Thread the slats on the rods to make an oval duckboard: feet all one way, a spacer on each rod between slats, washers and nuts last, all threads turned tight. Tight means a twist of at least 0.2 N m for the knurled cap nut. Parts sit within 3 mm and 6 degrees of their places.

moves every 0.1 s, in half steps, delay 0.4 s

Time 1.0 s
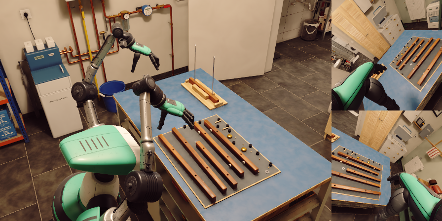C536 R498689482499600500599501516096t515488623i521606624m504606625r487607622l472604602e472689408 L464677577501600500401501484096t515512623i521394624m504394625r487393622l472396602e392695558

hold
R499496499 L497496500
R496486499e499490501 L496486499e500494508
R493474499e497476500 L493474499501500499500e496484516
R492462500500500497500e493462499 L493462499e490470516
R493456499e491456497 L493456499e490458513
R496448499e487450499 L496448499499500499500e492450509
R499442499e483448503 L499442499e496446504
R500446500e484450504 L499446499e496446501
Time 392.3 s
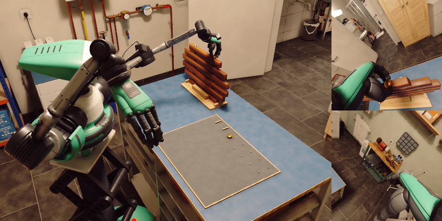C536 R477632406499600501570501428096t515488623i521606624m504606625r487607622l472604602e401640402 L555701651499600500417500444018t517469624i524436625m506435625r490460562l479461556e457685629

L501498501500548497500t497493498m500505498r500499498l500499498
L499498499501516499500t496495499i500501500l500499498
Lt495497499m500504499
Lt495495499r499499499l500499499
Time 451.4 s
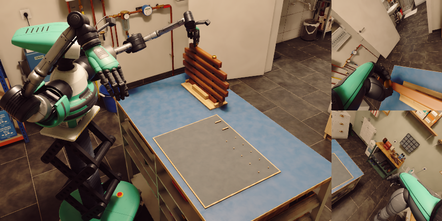C536 R450632459499600501571501429096t515488623i521606624m504606625r487607622l472604602e374640455 L532701695501600500483500402020t515471625i524436625m506435626r490459566l478461559e447683666

L497502500500614503500r500500497l501499498
L500502500500614500500l501499498e462490527
L501500501500612500500i500503499r500500497l500500498
L500498503500610500500l500500498
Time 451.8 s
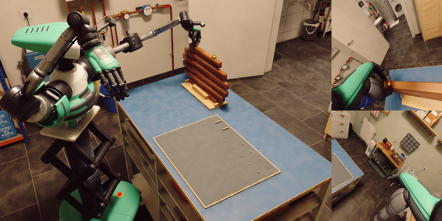C536 R450632459499600501571501429096t515488623i521606624m504606625r487607622l472604602e374640455 L532701695499600500434500425018t516468624i523436625m507435625r490459563l479461557e436685677

L501500501499582499500t499496499i500501500m500503499r500500499l500500499
Lt499500500i499500500m500499500r500500502l500500501
L501500499499478499500t500501500i500499500r500500502
L500502497500428500500t500501500i500498500m500498500
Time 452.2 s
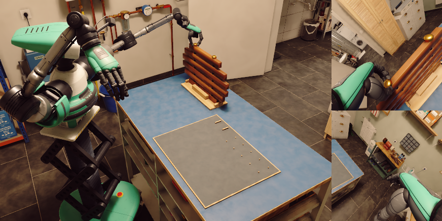C536 R450632459499600501571501429096t515488623i521606624m504606625r487607622l472604602e374640455 L531701696499600501400499495018t516469624i523436625m507435625r490459560l479460554e434684679

L497502497499398499500t500502500i500497500m500498500
L500500497499388499500m500498500
L503498500499386499500
L504498499499386499500t499499500i501499501m500501500r500500502l501501502e549502464
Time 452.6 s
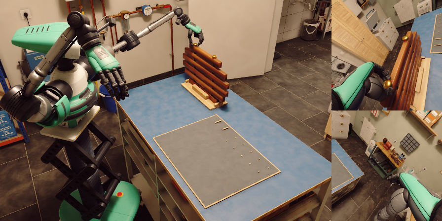C536 R450632459499600501571501429096t515488623i521606624m504606625r487607622l472604602e374640455 L532701696500600500400500507021t516470625i523435625m507434625r490460561l478460555e433684679

L503498500499386499500t499497500i501503501m500505500r500500505l500501505
L503496500501386499500i500504500
L501496499500416500500i500501499m500501499l500500503
L500496497501462501500t501494498i499501499m500500499l501500500
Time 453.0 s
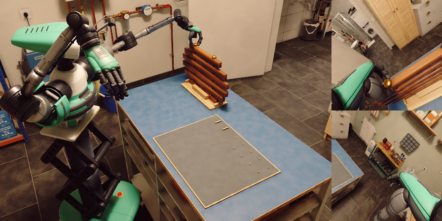C536 R450632459499600501571501429096t515488623i521606624m504606625r487607622l472604602e374640455 L531701696500600500425500434025t516472625i523432625m507432625r490460561l478460555e436685677

L497500500501520501500t502490497i499503499m499503498r500500497l501500497
L497502500500572503500t501494498i500502500m499503499
L496502501500604503500i500504499m500504499r500500497e424506568
L497502500500614503500t499495499r500500497l501500498
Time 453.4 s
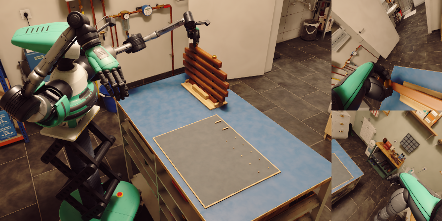C536 R450632459499600501571501429096t515488623i521606624m504606625r487607622l472604602e374640455 L532701696501600500482500402022t514471625i524434625m507434625r490460566l478461560e448683666

L497502500499614501500t499493498l501499498
L499502499499614501500t499492498i499504499r500500497l501499498
L500500500500612500500m500503499r500500497l500500498
L503500503500610500500t500492498l500500498
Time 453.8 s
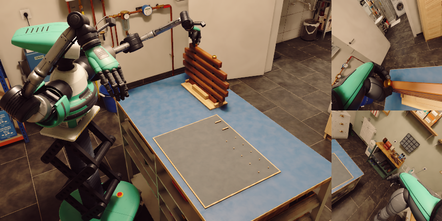C536 R450632459499600501571501429096t515488623i521606624m504606625r487607622l472604602e374640455 L532701696500600501436500423019t516469624i524435625m506435625r490460562l479461557e436685677

L503500503499586499500t500496499i500502500m500502500r500500499l500500499
L503500500499542499500t500499500i501500500m500501500r500500502l500500501
L500500497500486500500t500501500i500499500m500499500r500500502
L500502497500432500500t500501500i500498500m500498500
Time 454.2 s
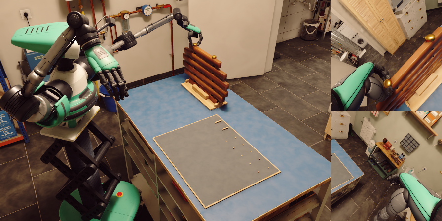C536 R450632459499600501571501429096t515488623i521606624m504606625r487607622l472604602e374640455 L531701696499600501400499493019t515469624i523435625m506435625r490460559l479460554e433684679

L500502497499400499500t500501500m500497500
L500500497500390497500m500498500
L501500499500388497500t500501500l501500501e520498489
L504498499500386497500t500502500m500501500
